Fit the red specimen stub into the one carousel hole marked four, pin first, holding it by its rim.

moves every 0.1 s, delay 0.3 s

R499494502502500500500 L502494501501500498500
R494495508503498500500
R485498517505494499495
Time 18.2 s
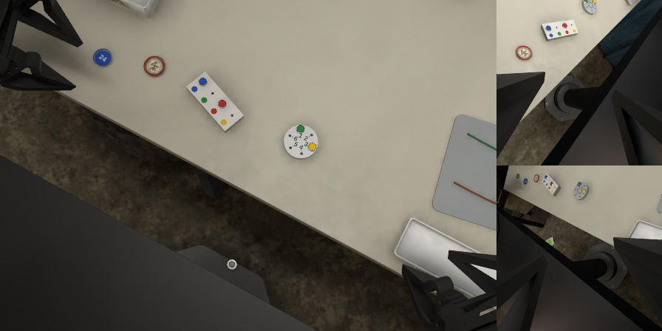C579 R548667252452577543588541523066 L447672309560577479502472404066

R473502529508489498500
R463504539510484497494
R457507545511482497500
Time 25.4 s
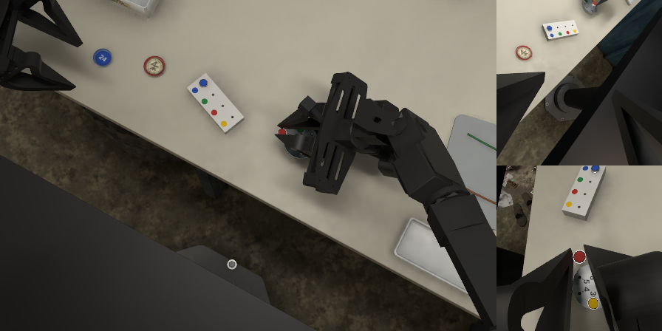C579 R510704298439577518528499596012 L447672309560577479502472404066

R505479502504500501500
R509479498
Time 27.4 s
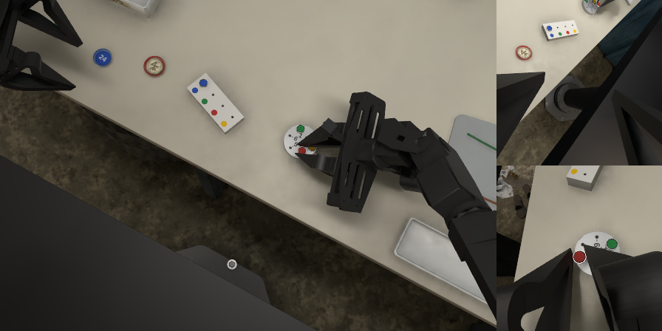C579 R518709292440578517524498597012 L447672309560577479502472404066

hold
R498493506
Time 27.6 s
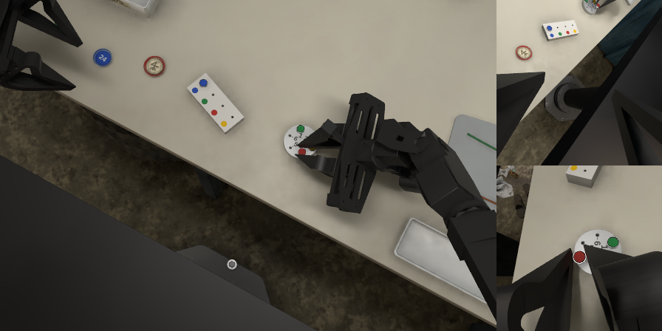C579 R518709292440578516524498597012 L447672309560577479502472404066

R498494506
R498494506
hold
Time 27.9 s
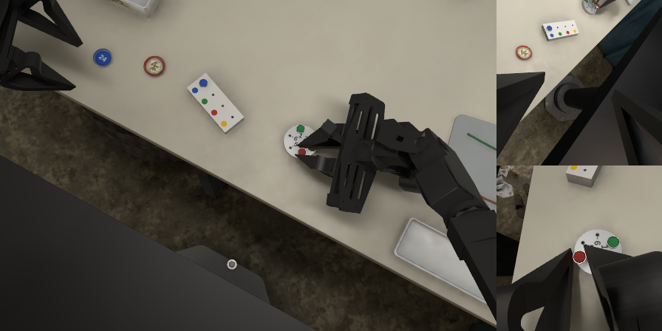C579 R518709292440578516524498597012 L447672309560577479502472404066

hold
hold
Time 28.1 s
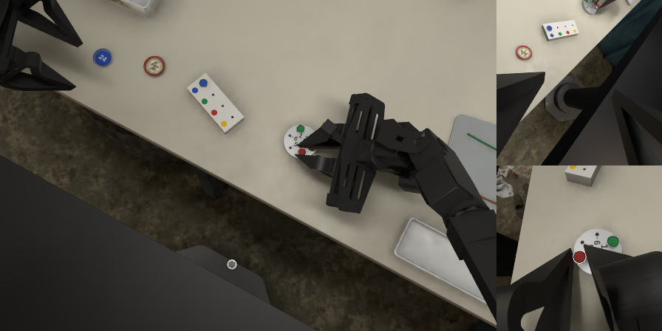C579 R518710292440578517524498597012 L447672309560577479502472404066

R500494505
R502497504502501501500
R503499504
R503501504
R504503503
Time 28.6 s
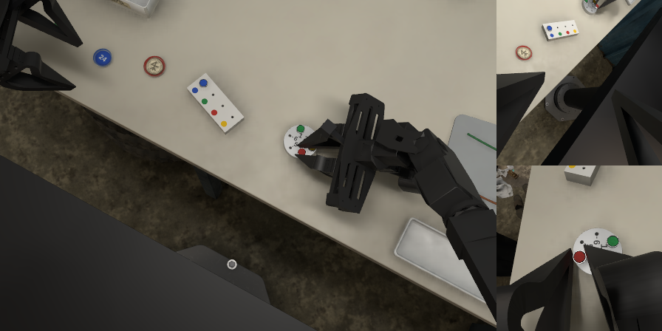C579 R518710292440578517524498597012 L447672309560577479502472404066

R504503503501500500500
R504500503
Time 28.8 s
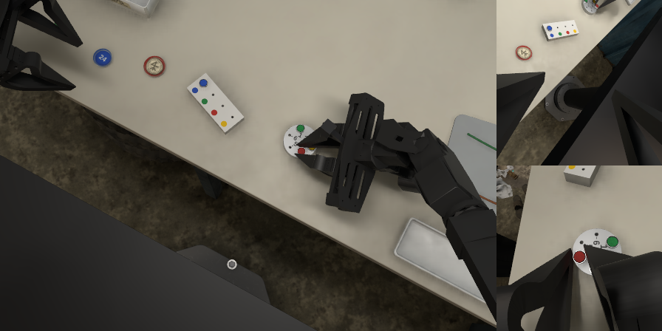C579 R517710293439577517524497597012 L447672309560577479502472404066

hold
hold
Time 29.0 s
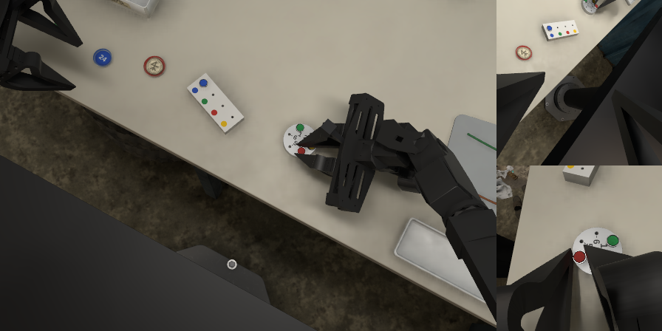C579 R518712293439578517524497597012 L447672309560577479502472404066

R503497503501501500505
hold
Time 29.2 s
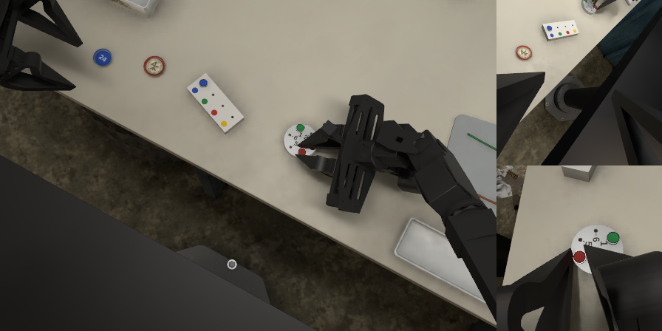C579 R518712293439578517524497597012 L447672309560577479502472404066

hold
hold
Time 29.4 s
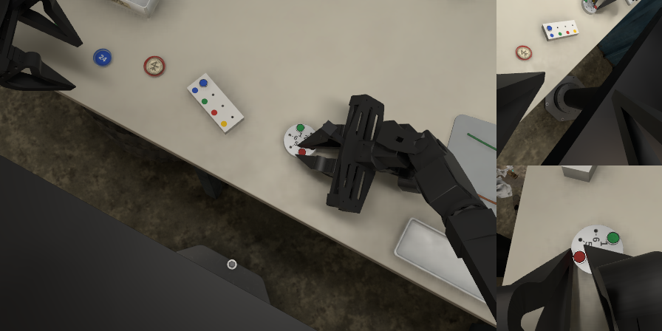C579 R518712293439578517524497597017 L447672309560577479502472404066

R501490505502501501500
R500477509504501501500
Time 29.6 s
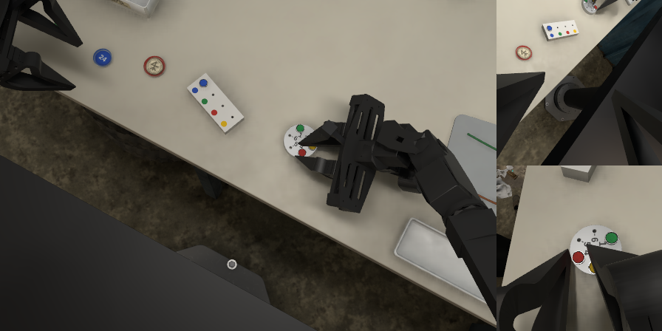C579 R518712293439578517524497597017 L447672309560577479502472404066

R500467510505501501500
R501458510
R505447508506501502510
R512440503504501504500
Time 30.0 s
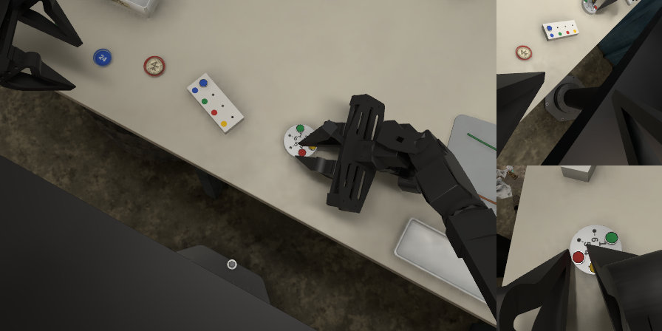C579 R518712293440578517525498597017 L447672309560577479502472404066

R520439499504500506513
R528442497503500507500
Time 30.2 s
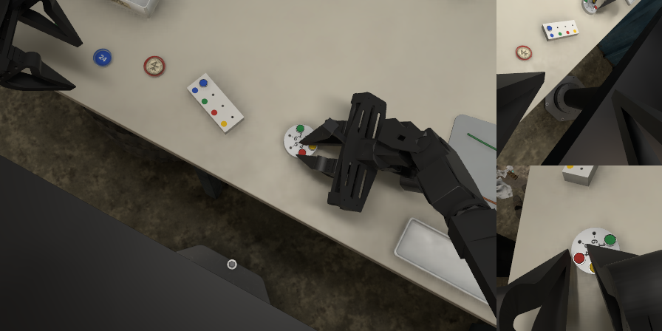C579 R518706293439577517524498597027 L447672309560577479502472404066

R529451496503500506505
R526459495503500505500
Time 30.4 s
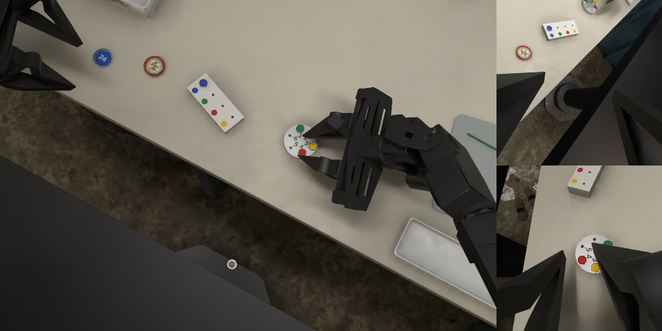C579 R521699292437576517524498597035 L447672309560577479502472404066

R518468496504500504500
R510475497
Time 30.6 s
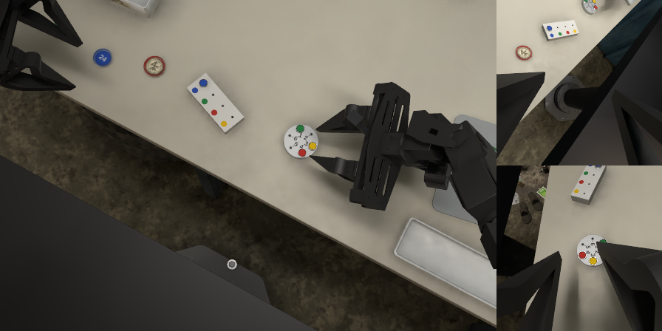C579 R526693291435574517524499597040 L447672309560577479502472404066

hold
hold
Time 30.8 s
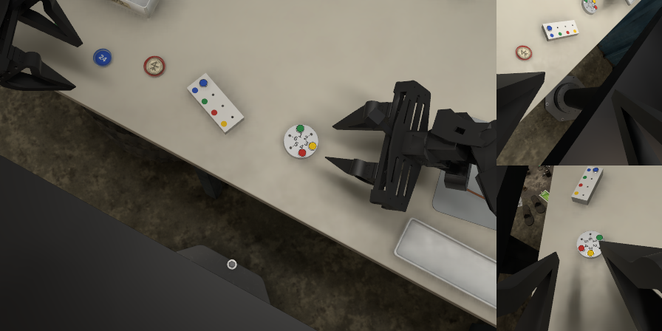C579 R529691290434573517524499597040 L447672309560577479502472404066

hold
hold
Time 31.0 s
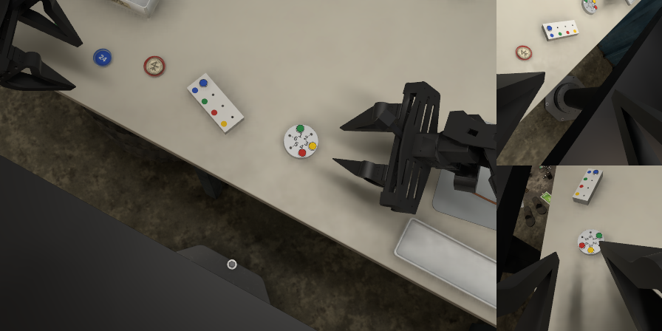C579 R529690290433573517524499597040 L447672309560577479502472404066

hold
hold
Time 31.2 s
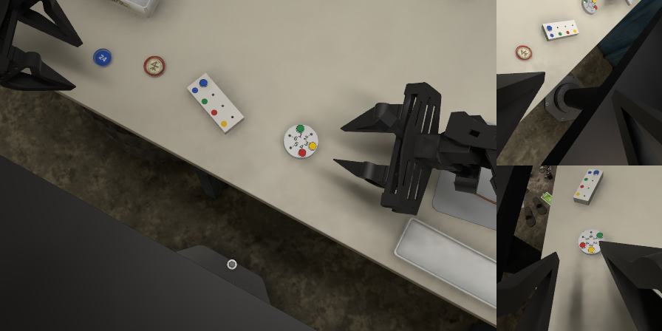C579 R529690290433573517524499597040 L447672309560577479502472404066

hold
hold
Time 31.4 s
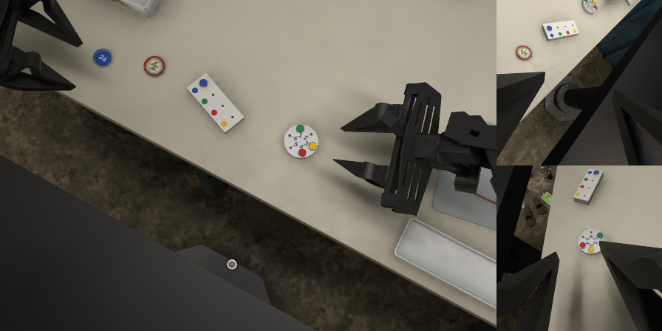C579 R529690290433573517524499597040 L447672309560577479502472404066

hold
hold
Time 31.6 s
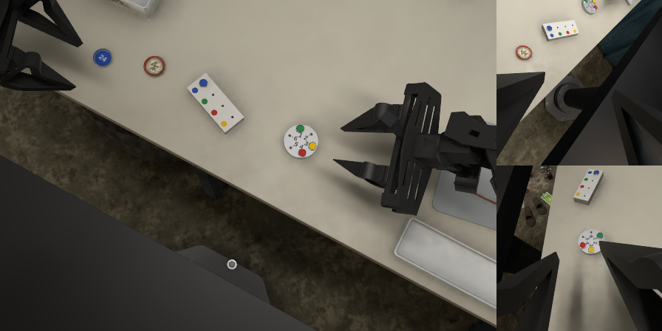C579 R529690290433573517524499597040 L447672309560577479502472404066

hold
hold
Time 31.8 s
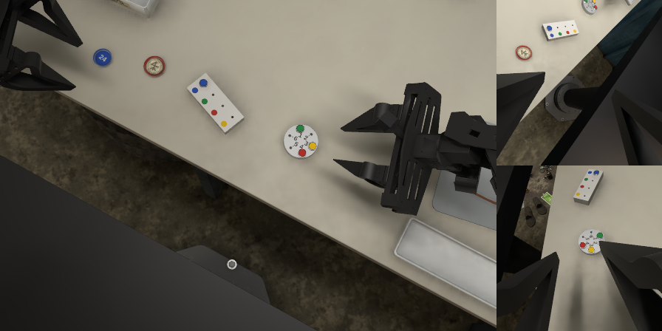C579 R529690290433573517524499597040 L447672309560577479502472404066

done
